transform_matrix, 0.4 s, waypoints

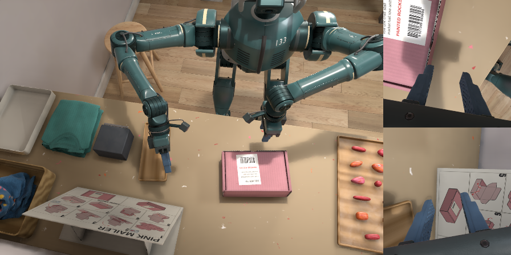R 579 -302 155, 68 19 -71, 68 20 71, 40. L 429 21 147, 6 -7 -100, -99 -11 -6, 40. Base. Camera 892 -121 1114, -43 -11 -90, -10 99 -7
right matrix: -0.273 0.682 0.679 0.579 0.962 0.196 0.190 -0.302 -0.003 0.705 -0.709 0.155; gripper: 0.040
left matrix: 0.109 -0.992 0.063 0.429 -0.991 -0.114 -0.068 0.021 0.075 -0.055 -0.996 0.147; gripper: 0.040
base: 0.000 0.000 0.000

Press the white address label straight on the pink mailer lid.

right matrix: -0.272 0.682 0.679 0.579 0.962 0.195 0.190 -0.302 -0.003 0.705 -0.709 0.155
left matrix: 0.109 -0.992 0.057 0.381 -0.991 -0.113 -0.066 0.042 0.072 -0.049 -0.996 0.162
